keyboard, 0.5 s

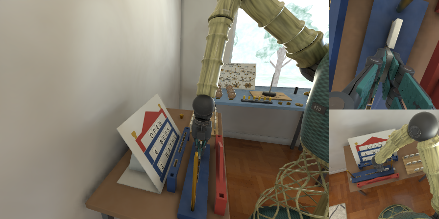R 157 457 599, 3 100 9, 96 0 -28, 7. Camera 515, -1 39 92, 100 2 0

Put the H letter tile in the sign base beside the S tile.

> f11 x7
